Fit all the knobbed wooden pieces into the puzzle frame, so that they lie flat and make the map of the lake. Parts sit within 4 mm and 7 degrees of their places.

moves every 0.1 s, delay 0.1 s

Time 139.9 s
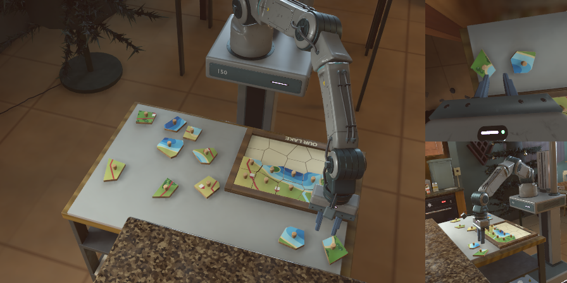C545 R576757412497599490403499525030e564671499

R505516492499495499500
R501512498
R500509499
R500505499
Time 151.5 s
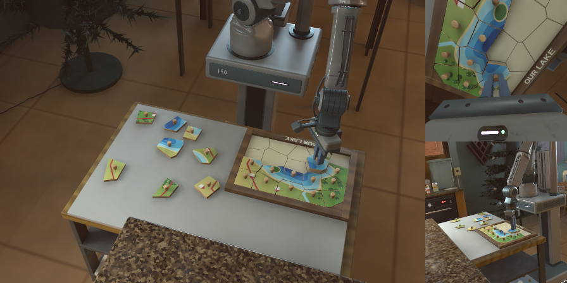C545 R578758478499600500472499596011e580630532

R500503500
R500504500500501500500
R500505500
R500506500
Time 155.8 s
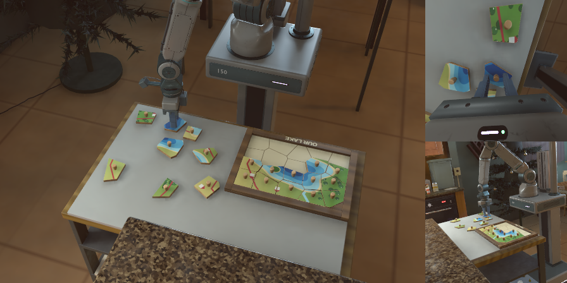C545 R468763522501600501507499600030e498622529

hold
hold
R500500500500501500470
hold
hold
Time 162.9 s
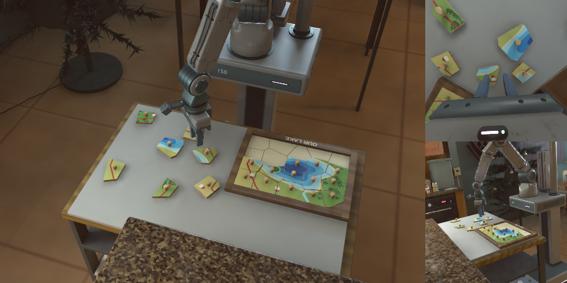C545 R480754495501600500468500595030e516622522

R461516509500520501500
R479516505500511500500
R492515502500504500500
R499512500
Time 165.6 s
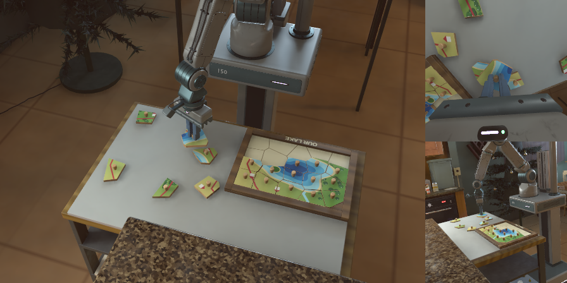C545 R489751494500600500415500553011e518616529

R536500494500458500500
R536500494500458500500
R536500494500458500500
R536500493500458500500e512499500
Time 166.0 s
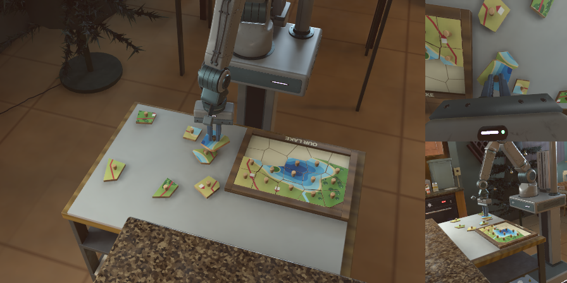C545 R507751492500600500401500486011e521614530

R537500493500459500500
R537500494500459500500
R536499494500458500500
R536500494500458500500
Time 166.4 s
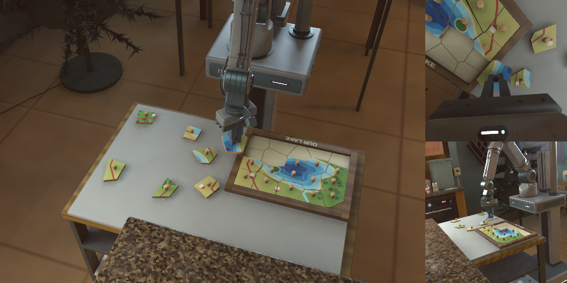C545 R520751490500600500422500437011e525614530

R536500494500458500500
R536500494501458500500
R535502493501459500500
R534505493500460499500
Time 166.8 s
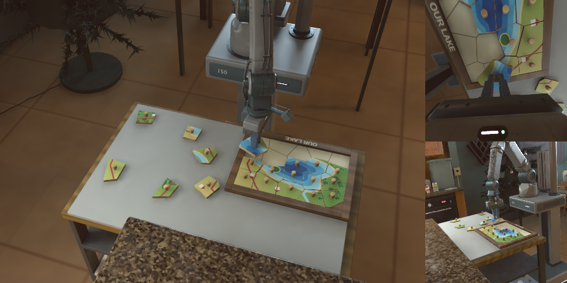C545 R537751487500600501481501402011e529615528

R529511495500466499500
R522513497500475500500
R513513498500486500500
R505509499500494500500
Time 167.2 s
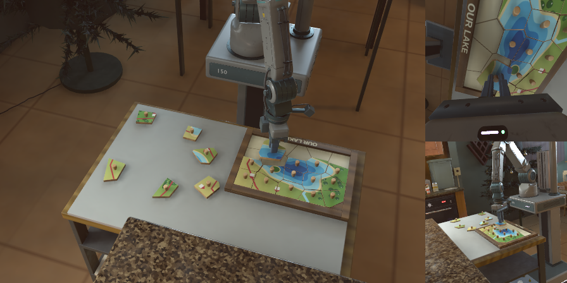C545 R547756486500600501518501402011e531619523

R500505500
R500502500
R500501500
hold
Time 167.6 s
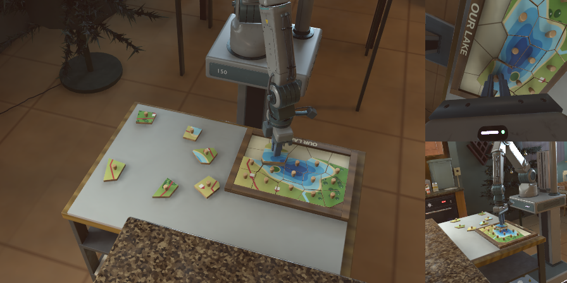C545 R547758486500600501521501402011e531620522

hold
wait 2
R499501500
R499502500
R499503500
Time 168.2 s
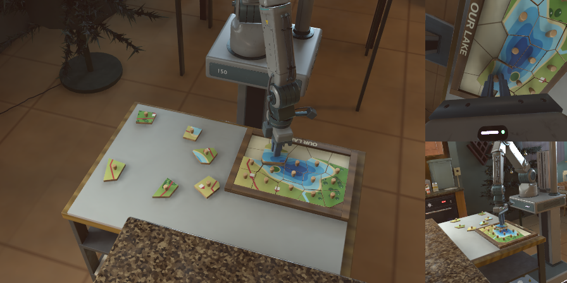C545 R547758486500600501520501402011e531621522

R500504500
R500505500
R500506500
R500505499
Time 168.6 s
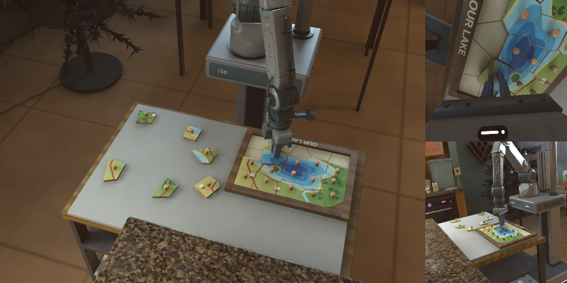C545 R547760486500600501520501402011e531622520

R500505499
hold
R500501500
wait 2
R500501500500500500519
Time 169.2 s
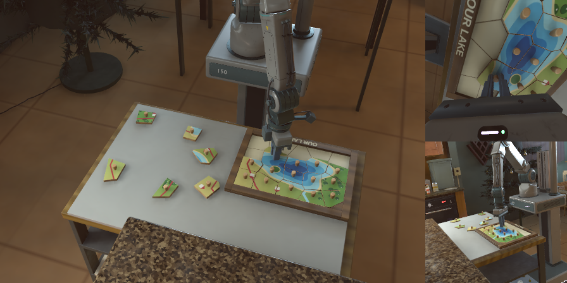C545 R547761485500600501520501402011e532623519

hold
hold
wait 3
R500495500
R499490501
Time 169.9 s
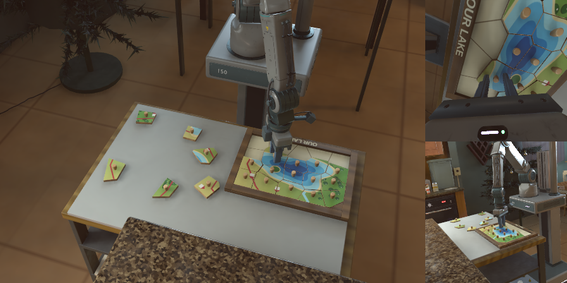C545 R547762485500600501520501402030e532623520

R495485503499503500500
R487482506499507500500
R470484513500516500500
R453488521501526500500
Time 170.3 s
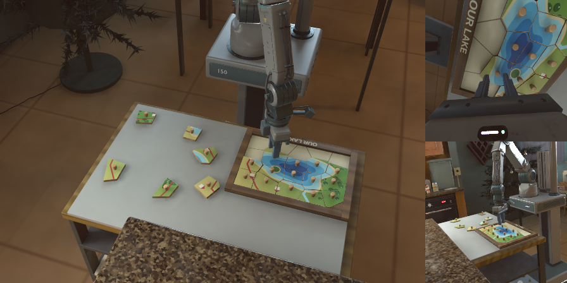C545 R543755487500600500513500401030e528617526

R440494527500532500500
R435498530500535500500
R433500532500537500500
R433501531500537500500
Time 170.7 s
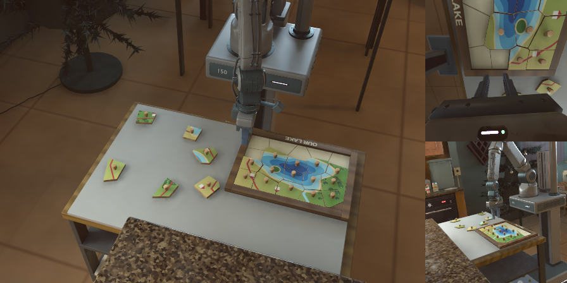C545 R518753498501600501466501406030e516613534

R434504531500536500500
R437508529500535500500
R448513524500528500500
R462516517500520500500
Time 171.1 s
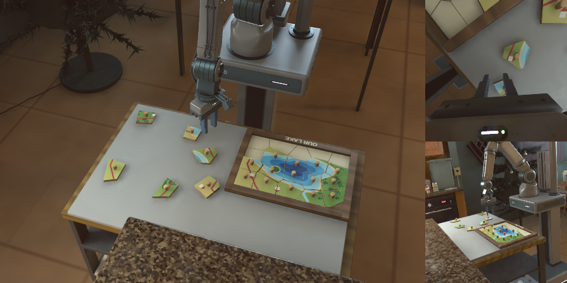C545 R489756510501600500421501438030e501614538

R479516509501511501500
R492515504501505501500
R499512501
R500509500
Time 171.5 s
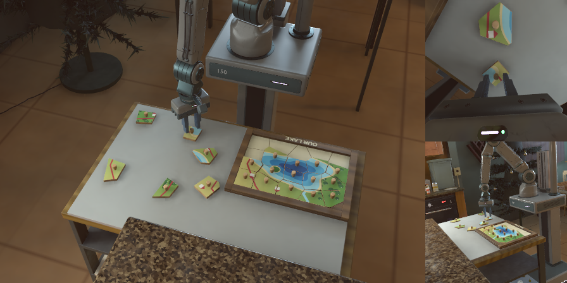C545 R483762513501600501415501447030e495619535

hold
hold
hold
hold
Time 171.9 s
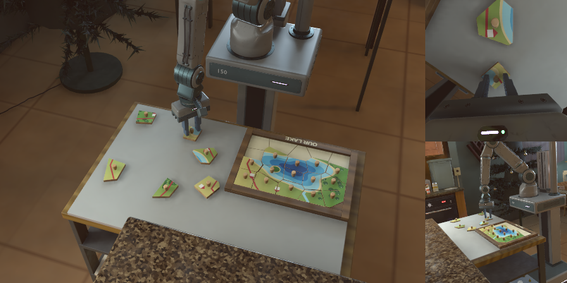C545 R483763513501600501415501447030e495620534

R500500500500500500470
hold
hold
hold
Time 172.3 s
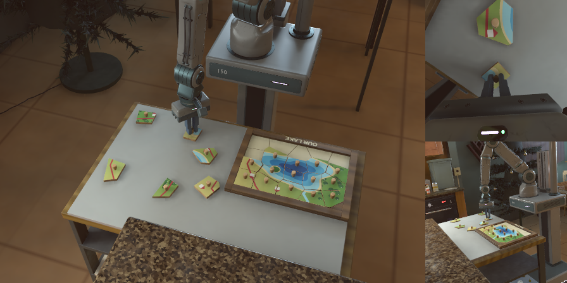C545 R483763513501600501415501447011e495620534

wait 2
R500494500
R500486499
R504478498500503500500e516485512
R510475495500509500500e524482511
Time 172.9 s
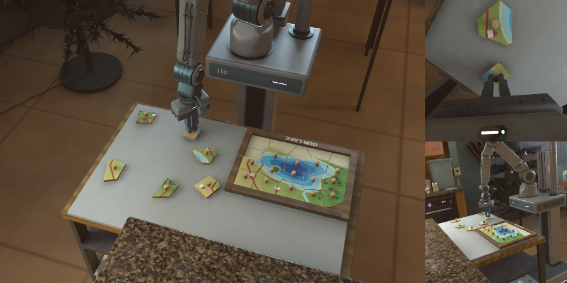C545 R483760513500600500415501447011e498616537

R523477489500520500500e533484505
R535483483500531500500e540489497
R544491478500539500500e545495489
R548497476500543500500
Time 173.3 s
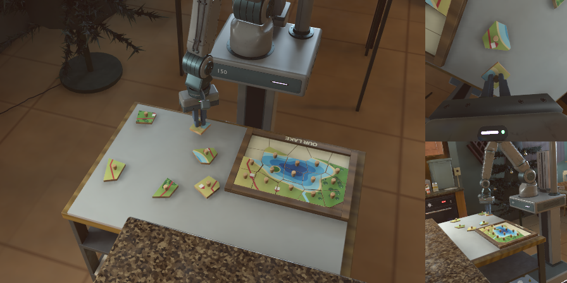C545 R497751506500600500401500487011e514611537

R550500475500545500500
R550501476500545499500
R550502475500544499500
R548505476500543499500
